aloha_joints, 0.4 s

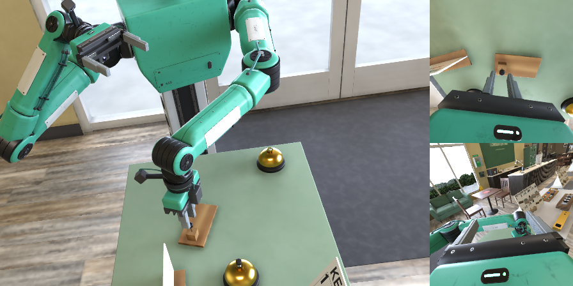R joints 62 53 -13 140 -113 76 38, 481 -222 454, 82 54 -17, 55 -84 -2, 110. L joints 87 -14 -88 44 -93 89 -71, 670 -188 85, 0 0 -100, -78 63 0, 26. Torso joints 579. Camera 1374 -256 878, -76 18 -63, 32 94 -12
[1.521, -0.249, -1.543, 0.761, -1.626, 1.547, -1.238, 0.24, 1.087, 0.923, -0.228, 2.449, -1.966, 1.334, 0.671, 1.00, 0.579]

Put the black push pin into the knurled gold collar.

[1.500, -0.245, -1.555, 0.767, -1.635, 1.528, -1.237, 0.24, 1.088, 0.923, -0.229, 2.449, -1.966, 1.334, 0.671, 1.00, 0.579]
